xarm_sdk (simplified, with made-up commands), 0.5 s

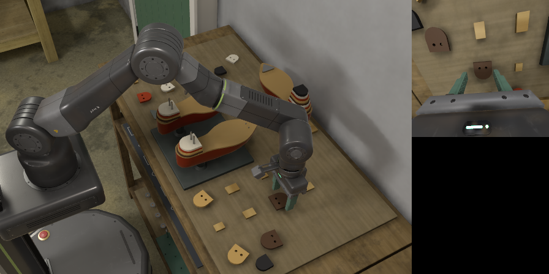R 591 -400 905, 0 0 -100, 5 100 0, 60. Base. Camera 106 -909 1919, 29 59 -76, 90 -44 0
arm.set_servo_cartesian([590.7, -399.9, 905.1, 179.9, 0.1, 177.0])
arm.set_gripper_position(465)
base.move(0.0, 0.0, 0.0)

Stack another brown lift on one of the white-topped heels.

arm.set_servo_cartesian([587.5, -393.6, 884.5, 179.8, 0.1, 177.0])
base.move(0.2, 0.0, 0.0)
